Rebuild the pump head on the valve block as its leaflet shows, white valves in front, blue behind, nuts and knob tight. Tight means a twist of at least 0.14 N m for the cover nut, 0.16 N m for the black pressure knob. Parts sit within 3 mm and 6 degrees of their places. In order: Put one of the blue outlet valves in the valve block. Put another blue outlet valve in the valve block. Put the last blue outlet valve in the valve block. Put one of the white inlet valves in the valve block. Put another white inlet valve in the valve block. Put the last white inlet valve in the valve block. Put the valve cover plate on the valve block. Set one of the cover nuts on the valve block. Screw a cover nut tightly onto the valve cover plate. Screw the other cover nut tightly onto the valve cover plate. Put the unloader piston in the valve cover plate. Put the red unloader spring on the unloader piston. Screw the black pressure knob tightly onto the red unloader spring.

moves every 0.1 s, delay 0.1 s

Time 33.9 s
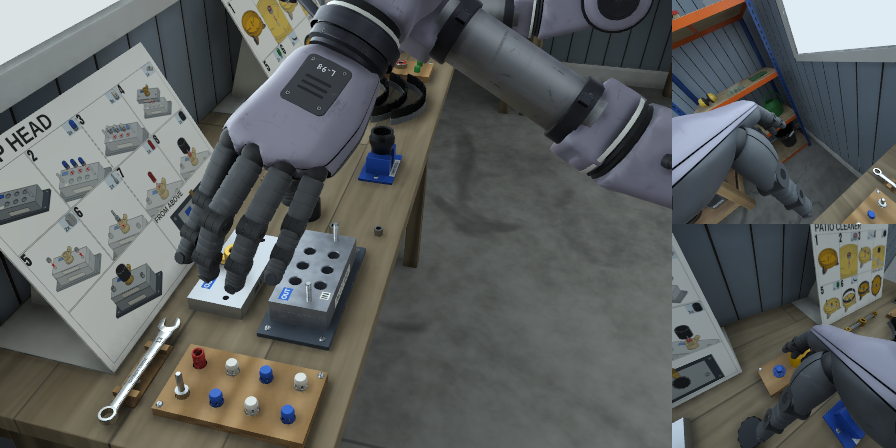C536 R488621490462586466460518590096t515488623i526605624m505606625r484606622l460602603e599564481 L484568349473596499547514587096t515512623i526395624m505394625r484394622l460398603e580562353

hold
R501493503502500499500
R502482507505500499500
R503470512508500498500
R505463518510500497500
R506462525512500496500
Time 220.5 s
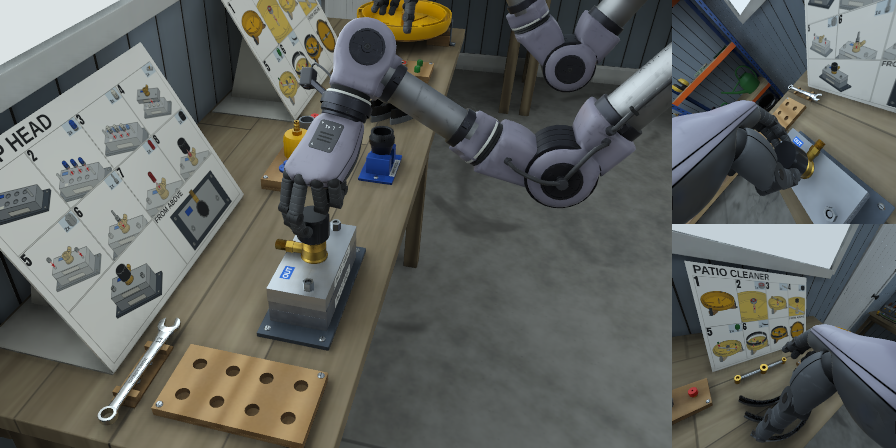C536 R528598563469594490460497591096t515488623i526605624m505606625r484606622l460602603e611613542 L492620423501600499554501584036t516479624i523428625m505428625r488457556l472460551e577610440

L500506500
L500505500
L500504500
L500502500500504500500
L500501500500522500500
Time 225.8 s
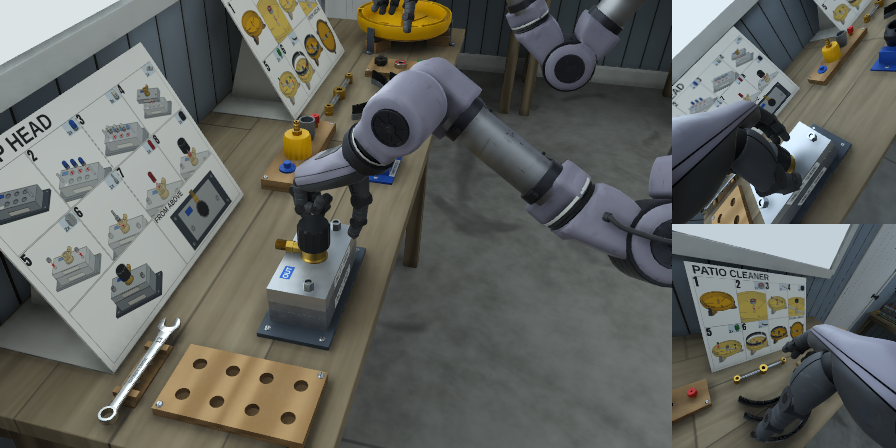C536 R529598563469594490460497591096t515488623i526605624m505606625r484606622l460602603e611613542 L499623427500600500581500442048t515485624i523423625m505420625r489460566l473462559e590608396

L466498502500494500500i500499500
L478499483m500501500
L481500472i500499500m500499500
L479499473500499501500t494493499
L496499474500496501500t494489499
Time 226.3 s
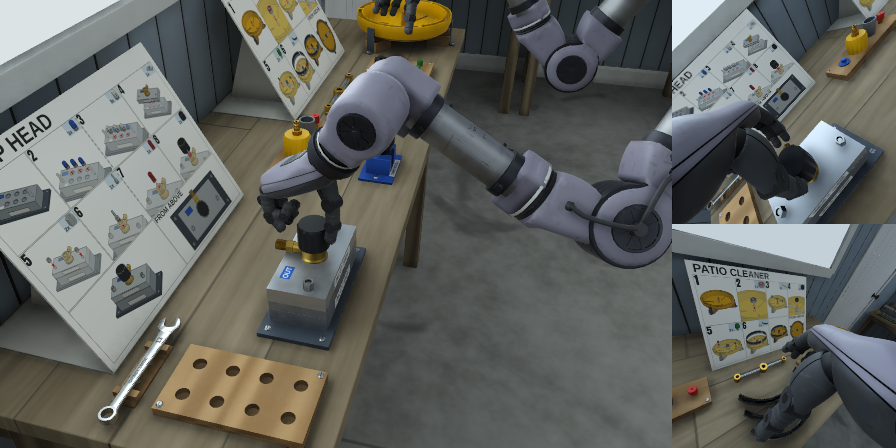C536 R528598563469594490460497591096t515488623i526605624m505606625r484606622l460602603e611613542 L486623421500600500585500447053t516490624i523422625m505422625r489460566l473462559e581604399

L522500476500493500500t497490499
L531501498500495500500t500498500
L523500525t501501501
L521500540501500500500t502503501
L522501535500500499500i499510499
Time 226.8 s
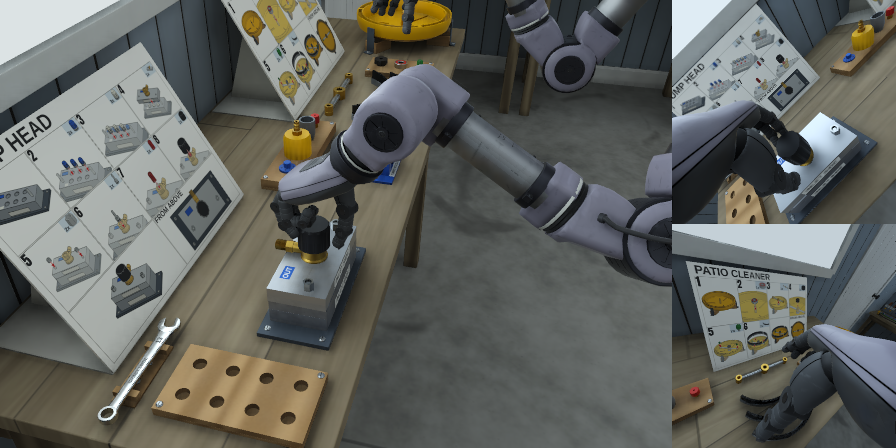C536 R528598563468594490460497592096t515488623i526605624m505606625r484606622l460602603e611613542 L495622422499600500589501454052t514484624i524416625m505418626r489460566l473462559e589605392

L499502521500496499500i500504500m500507499
L470501511500493500500i500501500m500507499
L466498496500494500500m500503500
L481499480i500499500m500500501
L486500470m500499500
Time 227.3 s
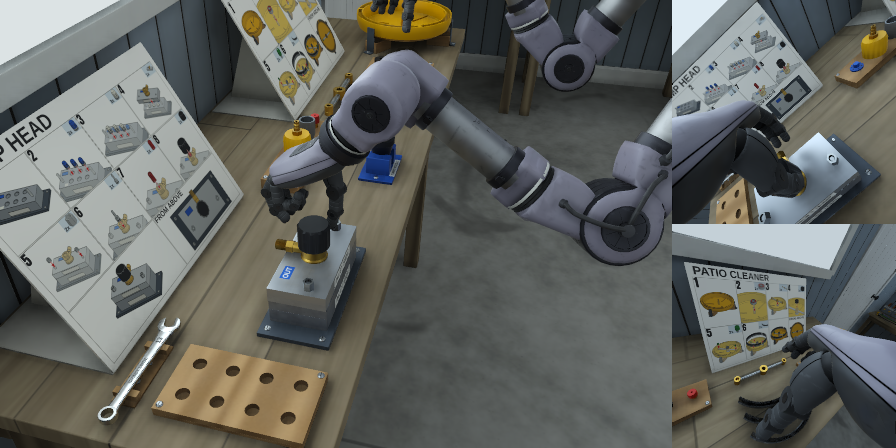C536 R528598564469594490460496591096t515488623i526605624m505606625r484606622l460602603e611613542 L490623427501600500592500461053t521491625i523422625m505423625r489460566l473462559e584609405

L483499469t494493499
L500498473500496501500t494489499m500499500
L525499480500492501500t497490499
L531502503500494500500t500498500
L520501528t501501500
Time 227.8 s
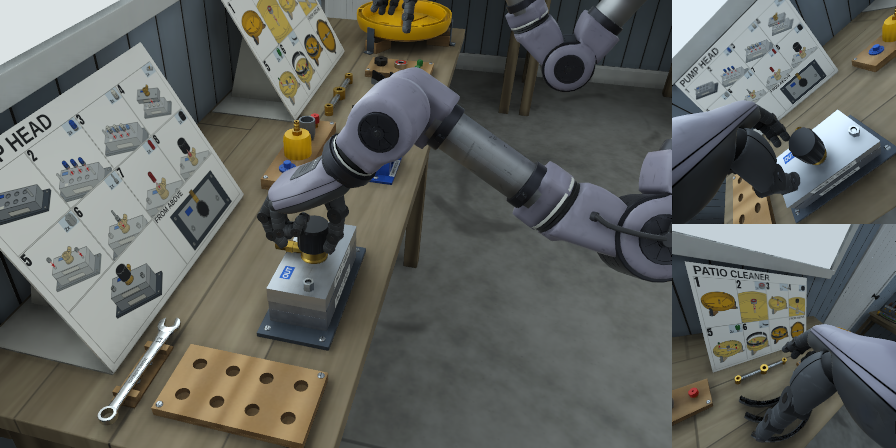C536 R529598563469594489460497591096t515488623i526605624m505606625r484606622l460602603e611613542 L494623416499600499595500468048t513482624i524418625m505421625r489460566l473462559e590606393

L515500542t502502501
L517501539i499510500
L496502522500497499500m500507499
L469500507500493499500i500501500m500508499
L468498490500494500500i500499500m500502500
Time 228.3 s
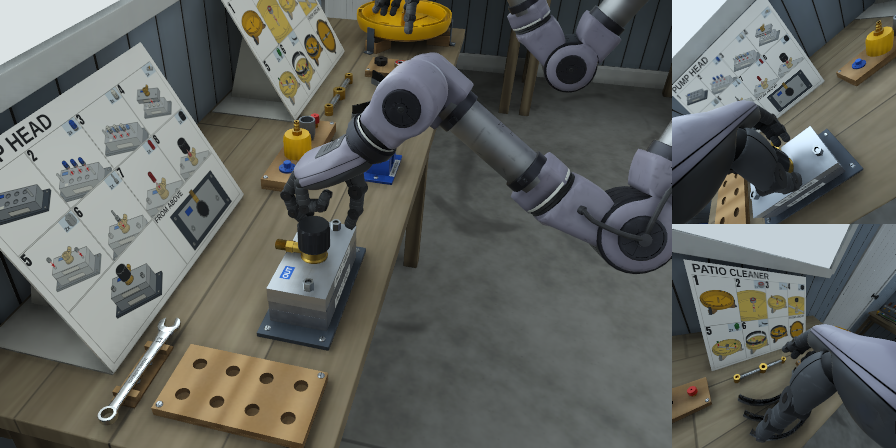C536 R529598563469594490460497592096t515488623i526605624m505606625r484606622l460602603e611613542 L495623430500600500596500472047t515484625i523423625m505421625r489460566l473462559e590613408

L484499476
L491501469m500499500
L488500467
L504498471499496501500t493490499
L527498482500493501500t495488499
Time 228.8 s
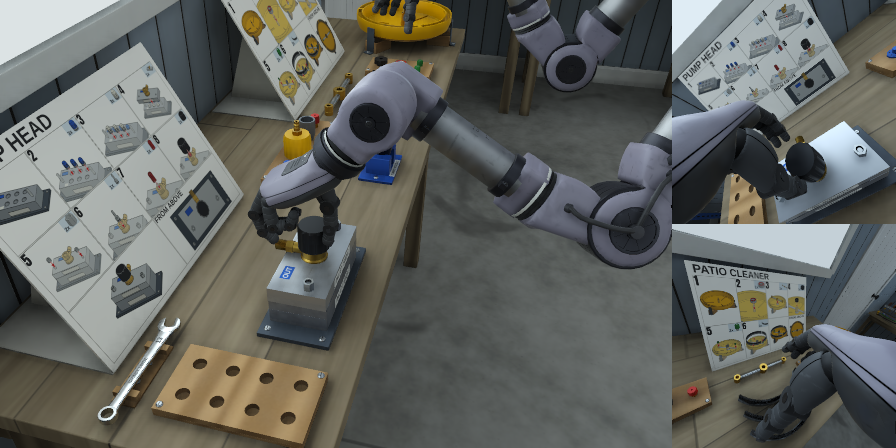C536 R528598563468594490460497591096t515488623i526605624m505606625r484606622l460602603e611613542 L488622416500600500598500478050t516487625i523422625m505422625r489460566l473462559e585607400

L530502509500494500500t498497499
L515501532t500501500
L508500545
L512501541i499509500
L501503511
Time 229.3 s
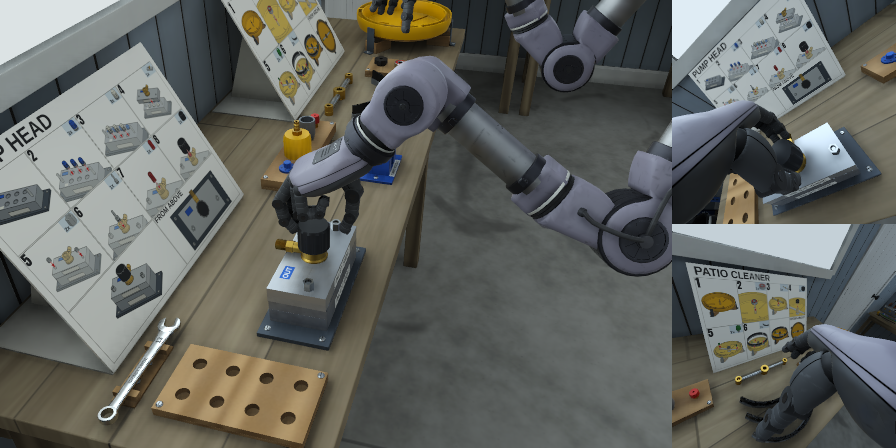C536 R527598563468594490460496592096t515488623i526605624m505606625r484606622l460602603e611613542 L496622427499600500599501484052t515484624i523420625m505415626r489460566l473462559e591613406

L482502482i500501500m500508499
L480499476m500506499
L492499489i500499500
Lm500499500
hold
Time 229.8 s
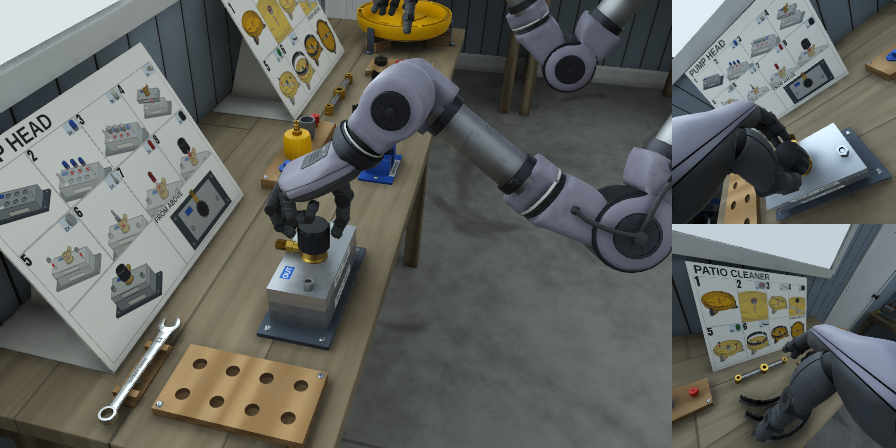C536 R528598563469594490460497591096t515488623i526605624m505606625r484606622l460602603e611613542 L493623423500600500599500483047t515485624i523422625m505424625r489460566l473462559e588611406

hold
hold
L500501500t500497500i500504500m500503500
Lt500495500i500505500m500505500
Li500505500
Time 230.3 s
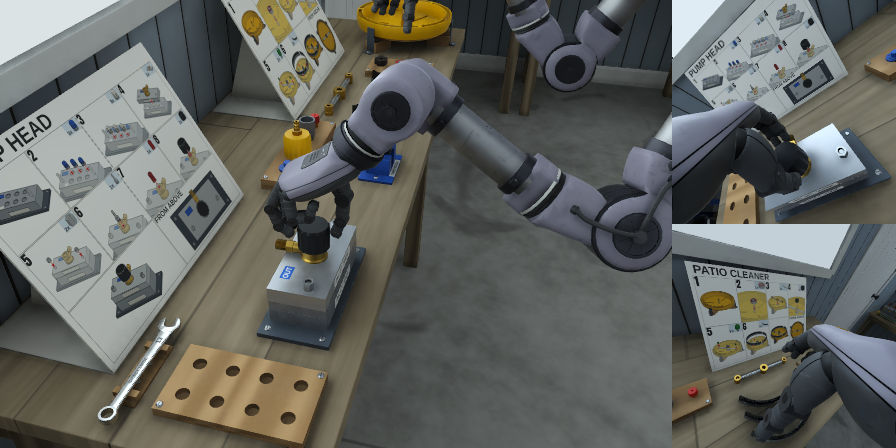C536 R528598563469594490460497591096t515488623i526605624m505606625r484606622l460602603e611613542 L492623423500600500599500483045t515483624i523424626m505424625r489460566l473462559e588611407

L500500500500501500500t500501500i499505500m500505500
L499500500500506500500i500502500m500505500
L500500500500512500500t501496500m500501500
L500500500500515500500t501485498i500506499m500503499r500500498l500500499
L501500500501515500500t502476495i499510498m500507497r500500497l500500497
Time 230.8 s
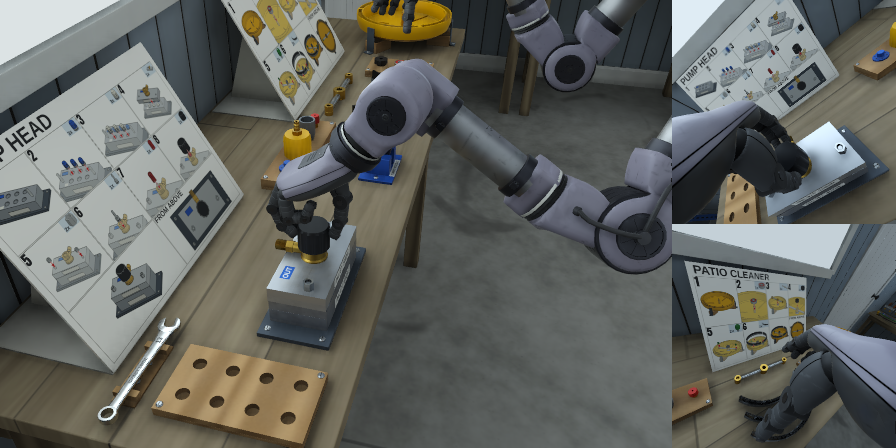C536 R528598563469594490460497591096t515488623i526605624m505606625r484606622l460602603e611613542 L492623423500600499596500472040t515482624i523427626m505428625r489460566l473462559e587610404

L500500500501515500500t501475494i499512497m500510496
L500500500500516500500t500475494i499514497m500512497r500500497l500500498
L500500501500515500500m500511497r500500497l500500498
L500500501501515500500t498476494l500500498
L500500501501512500500t497475493r500500497l500500498
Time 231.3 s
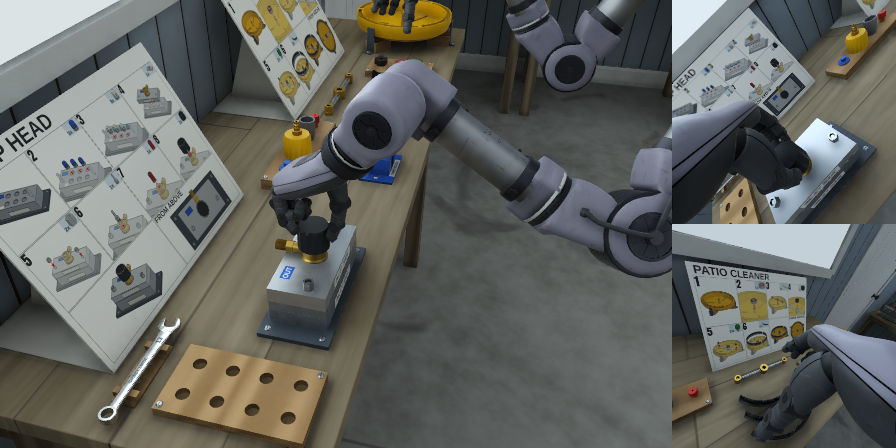C536 R528598563469594490460497591096t515488623i526605624m505606625r484606622l460602603e611613542 L492623423500600499585500448036t518480624i523428626m505429625r489460561l473462555e586606397

L500500501500508500500
L500500501500506500500r500499497l500499498
L500500501500506500500
L500500501500506500500
L500500500500499500500t494475493r500499499l500499499
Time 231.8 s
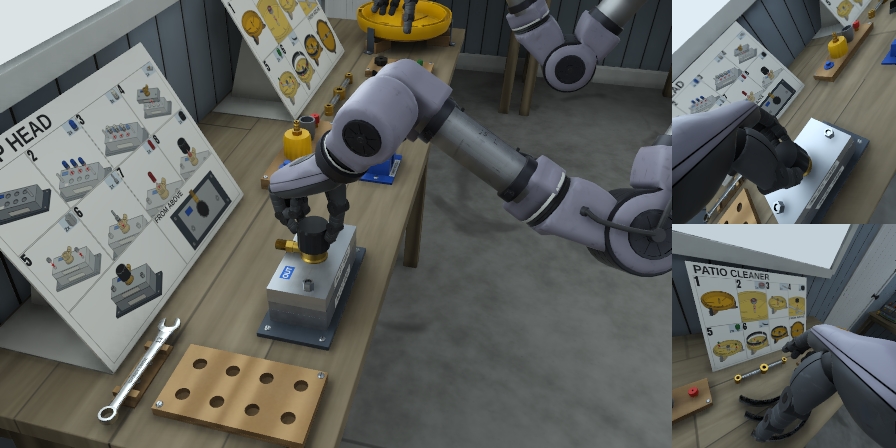C536 R528598563469594490460497591096t515488623i526605624m505606625r484606622l460602603e611613542 L492623423500600500578500437036t519480624i523428626m505429625r488459557l473461552e585604395

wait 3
L500500501t493476493r500499499l500499499
Lt495483496i500510498m500507498
Lt498495499i500503499m500502499r500501500l500501500
L500499500t501500500i500499500m500499500r500501501l500501501
Lt500501500
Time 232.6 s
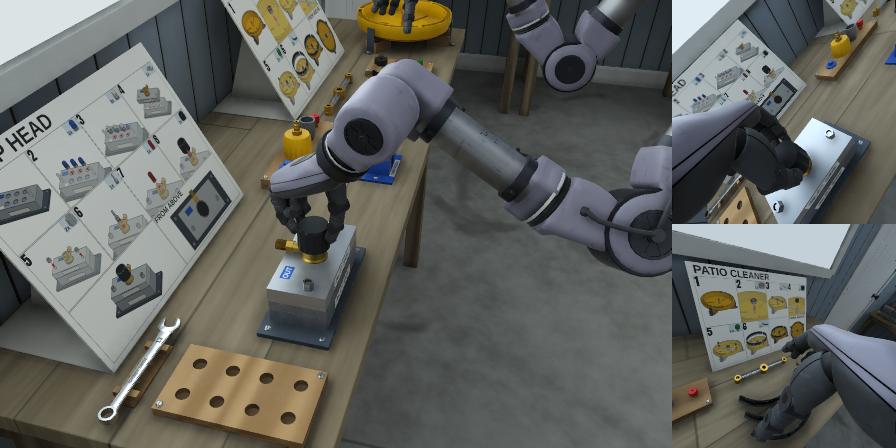C536 R528598563469594490460497591096t515488623i526605624m505606625r484606622l460602603e611613542 L492623423500600500580500440039t519481624i523427626m505428625r488458556l472461551e585605395

Li500499500m500499500
Lt499500500i500499500
Lt499502500i500497500m500497500
L500499500t498506500i501493500m500492500r500501503l500501502
L500496500t497509500i501491500m500489500r500501505l500501504
L500484500t498510500i501490500m500489500r500502506l500502505
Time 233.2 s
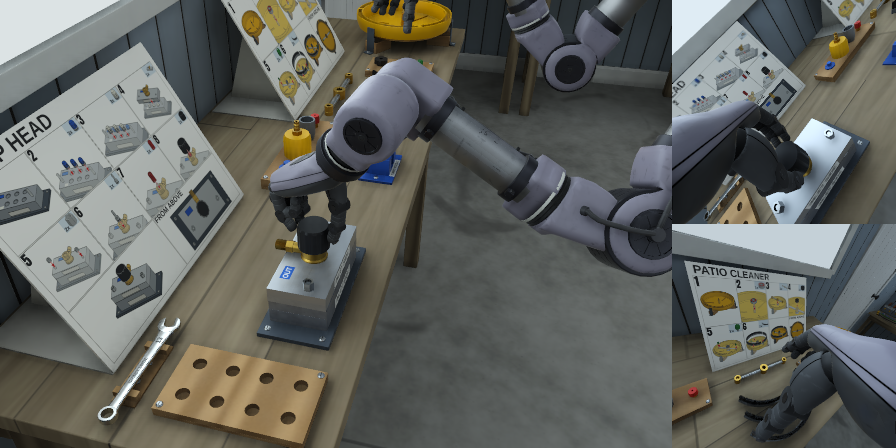C536 R528598563469594490460497591096t515488623i526605624m505606625r484606622l460602603e611613542 L492623423500600500579500439049t517486625i523421626m505422625r488459558l473461553e585604395

L501472501499501501500t499509500i501491500m500491500r500501505l500501505
L506462507497503503500t499505500r500500504
L513460515494506506500l500500502
L522466524489510511500
L529478531486513514500r500500501
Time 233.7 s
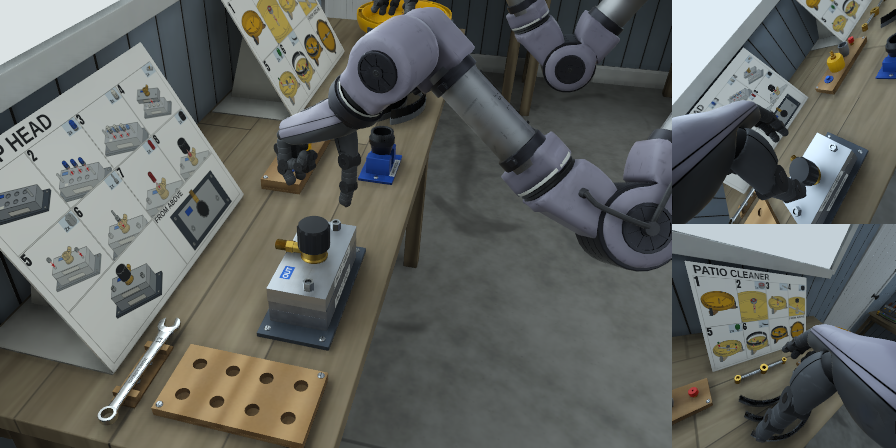C536 R528598563469594490460497591096t515488623i526605624m505606625r484606622l460602603e611613542 L496606427492599493575501434070t515496625i524411626m505411625r489460565l473463559e582602395

L533486536485514515500
L532488535485514515500
L526491528488511512500
L521493521491508509500
L511496511495504504500
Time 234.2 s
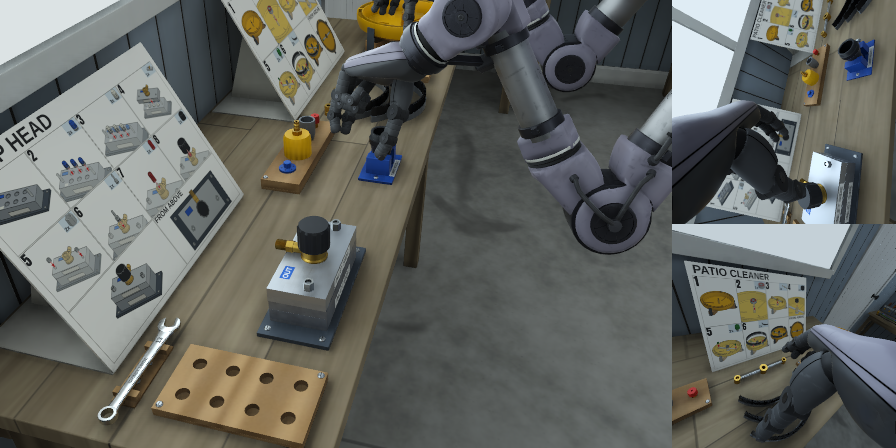C536 R528598563469594490460497592096t515488623i526605624m505606625r484606622l460602603e611613542 L511598443462589474557501418070t515496625i524411626m505411625r489460566l473463559e589617426

L504499504
L500500500499500500500
hold
hold
hold
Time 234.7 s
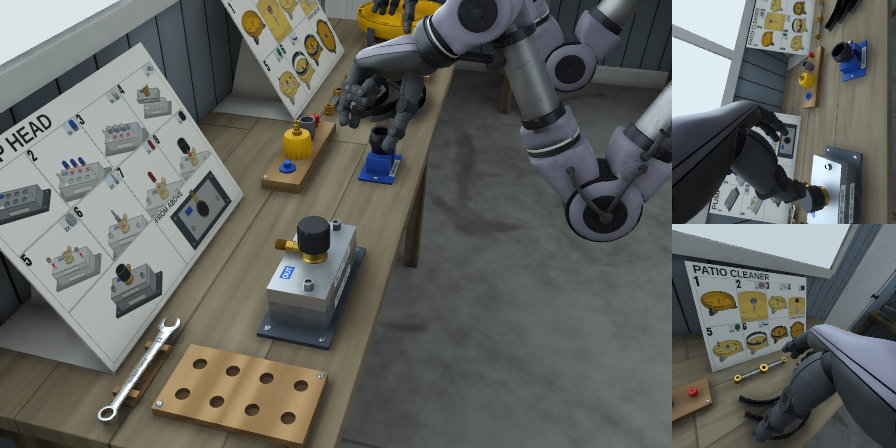C536 R528598563469594490460497591096t515488623i526605624m505606625r484606622l460602603e611613542 L512598444461588473556500417070t515496625i524411626m505411625r489460566l473463559e589617430

hold
hold
hold
hold
hold
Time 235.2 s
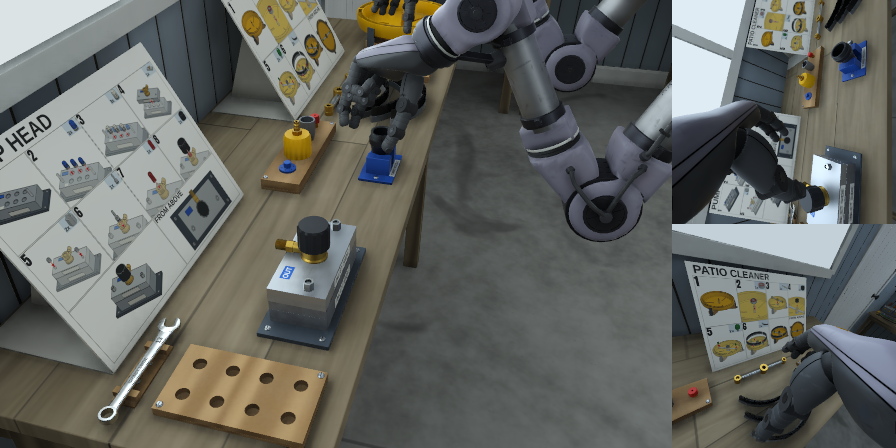C536 R528598563469594490460497591096t515488623i526605624m505606625r484606622l460602603e611613542 L511598444461588473557500418070t515496625i524411626m505411625r489460566l473463559e589617430

hold
hold
hold
hold
hold
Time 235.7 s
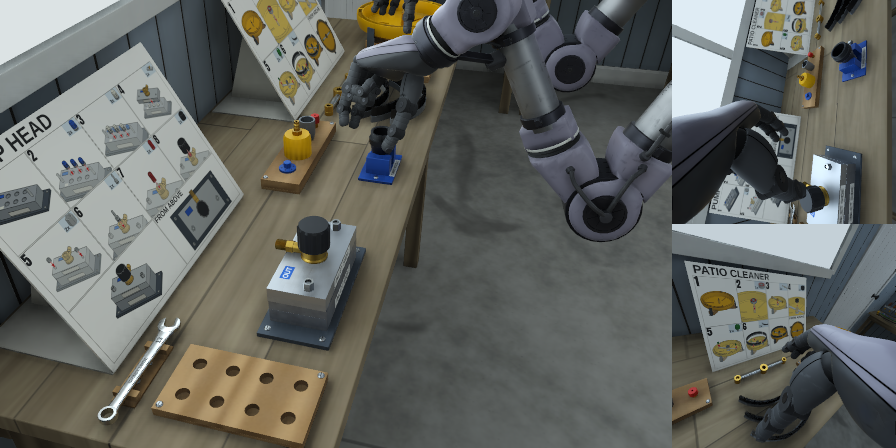C536 R528598563469594490460497591096t515488623i526605624m505606625r484606622l460602603e611613542 L511598444461588473557500418070t515496625i524411626m505411625r489460566l473463559e589617430

done
